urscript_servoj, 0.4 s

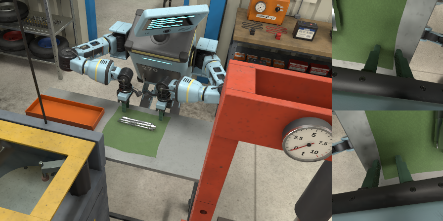R joints 123 34 -97 132 86 -85 8, 361 -108 13, 2 0 -100, 100 -1 2, 32. L joints 124 32 -97 131 87 -84 8, 357 98 13, 0 0 -100, -100 1 0, 31. Torso joints 336. Base. Camera 1513 352 1072, -74 -15 -65, -26 96 8
servoj([2.1533, 0.5976, -1.6954, 2.2964, 1.4965, -1.4756, 0.1376]) # right
rq_move(180) # right
servoj([2.1582, 0.5650, -1.6976, 2.2839, 1.5145, -1.4681, 0.1444]) # left
rq_move(184) # left
set_torso([0.336])
set_base([0.000, 0.000, 0.0000])

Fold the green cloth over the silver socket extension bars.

servoj([2.1444, 0.5991, -1.7018, 2.2869, 1.4936, -1.4699, 0.1265]) # right
rq_move(254) # right
servoj([2.1516, 0.5668, -1.7035, 2.2795, 1.5043, -1.4640, 0.1395]) # left
rq_move(229) # left
